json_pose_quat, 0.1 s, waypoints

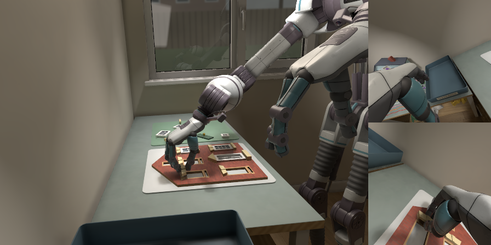R 760 21 48, 2 0 -100, 99 -16 2, 11, tips 22 41 153, 30 72 155, 6 71 155. L 673 483 287, 0 0 -100, -100 0 0, 119, tips 21 13 152, 30 -130 154, 6 -130 154. Base. Camera 977 780 418, -28 -92 -26, -95 30 -5
{"right": {"position": [0.760, 0.021, 0.048], "rotation": [0.008, 0.763, 0.647, 0.008], "gripper": 0.011, "thumb": [0.022, 0.041, 0.153], "index": [0.030, 0.072, 0.155], "middle": [0.006, 0.071, 0.155]}, "left": {"position": [0.673, 0.483, 0.287], "rotation": [0.001, -0.707, 0.707, -0.001], "gripper": 0.119, "thumb": [0.021, 0.013, 0.152], "index": [0.030, -0.130, 0.154], "middle": [0.006, -0.130, 0.154]}, "base": [0.000, 0.000, 0.000]}

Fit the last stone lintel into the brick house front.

{"right": {"position": [0.759, 0.021, 0.043], "rotation": [0.012, 0.765, 0.643, 0.009], "gripper": 0.000, "thumb": [0.023, 0.057, 0.148], "index": [0.029, 0.061, 0.150], "middle": [0.007, 0.065, 0.151]}, "left": {"position": [0.673, 0.484, 0.286], "rotation": [0.000, -0.707, 0.707, 0.000]}}
